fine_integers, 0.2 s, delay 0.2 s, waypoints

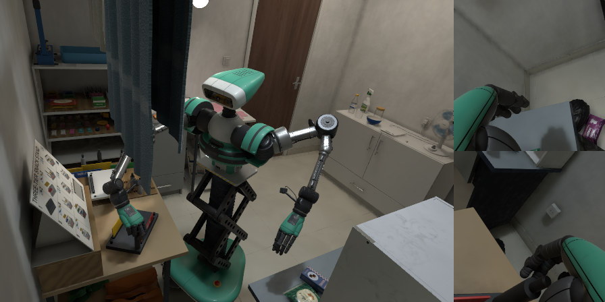R 553 17 106, -4 2 -100, -9 100 2, 32, tips 15 23 124, 24 70 125, 6 69 125, -10 41 64, -21 39 58. L 172 482 151, -5 0 -100, -100 -1 5, 96, tips 15 12 123, 21 -106 124, 4 -106 125, -13 -107 122, -28 -104 102. Base. Camera 1067 786 1014, -71 -52 -47, -64 76 13
55254,1697,10614,1333,-31011,-316,3155,1505,2328,12394,2409,7028,12517,640,6938,12512,-1018,4124,6382,-2149,3884,5778,17161,48210,15073,22106,-21821,-479,9600,1508,1203,12307,2109,-10567,12423,399,-10621,12530,-1253,-10688,12155,-2813,-10438,10222,0,0,0

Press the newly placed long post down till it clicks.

55230,1415,13214,1350,-31339,70,3120,1460,2250,12389,2410,6943,12518,638,6947,12511,-1022,4050,6480,-2117,3918,5863,17055,48098,15103,22108,-21823,-477,9600,1508,1202,12308,2109,-10567,12423,399,-10621,12530,-1253,-10690,12154,-2813,-10438,10222,22,39,2
